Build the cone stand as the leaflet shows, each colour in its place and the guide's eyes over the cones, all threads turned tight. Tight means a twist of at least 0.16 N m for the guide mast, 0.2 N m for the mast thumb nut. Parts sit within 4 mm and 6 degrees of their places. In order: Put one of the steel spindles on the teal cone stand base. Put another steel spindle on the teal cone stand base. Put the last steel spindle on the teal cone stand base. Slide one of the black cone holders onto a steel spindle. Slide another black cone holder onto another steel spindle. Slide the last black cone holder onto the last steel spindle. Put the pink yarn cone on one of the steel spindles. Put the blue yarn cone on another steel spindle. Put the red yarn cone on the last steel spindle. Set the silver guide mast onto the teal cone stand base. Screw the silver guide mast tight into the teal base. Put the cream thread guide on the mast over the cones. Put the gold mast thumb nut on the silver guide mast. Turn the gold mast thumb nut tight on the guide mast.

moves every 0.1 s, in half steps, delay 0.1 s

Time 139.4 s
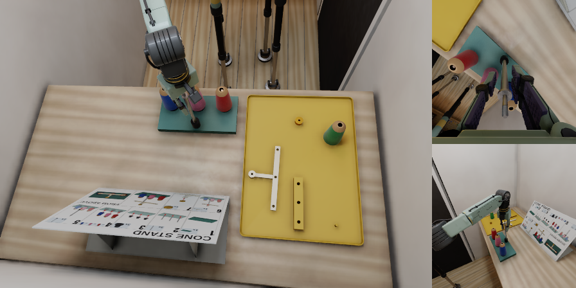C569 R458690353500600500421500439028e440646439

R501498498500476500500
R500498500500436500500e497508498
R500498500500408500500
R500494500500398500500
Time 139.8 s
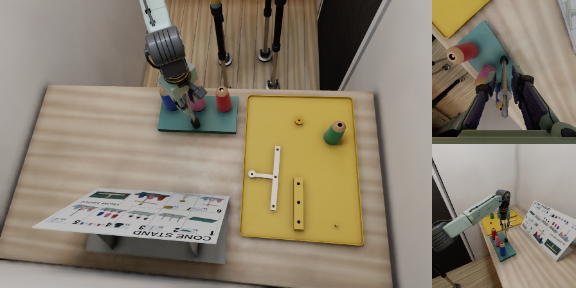C569 R458690353499600500443500418028e440647439

R500492500500396500500e494516494
R500492500499396502500e497510493
R500490500500398500500e497514493
R500490500500400500500e497514493
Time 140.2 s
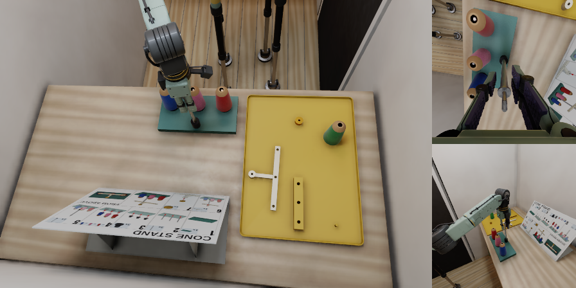C569 R458688353499600499518499402028e438651438

R498488499500400500500e499512494
R498486499500398500500e500512493
R499486502500396500500e500508493
R500486500500396500500
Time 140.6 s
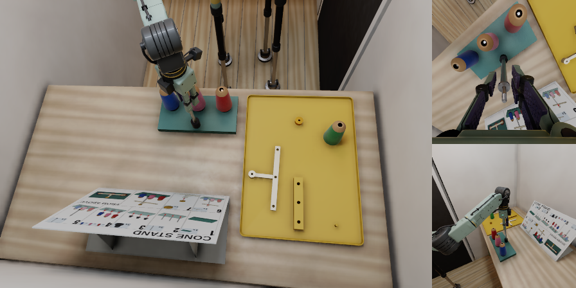C569 R458685353501600499582499442028e438654436

R500486500499398502500
R500488500499400502500e502508489
R500488500500400500500e504500493
R500486500502398501500e509482501
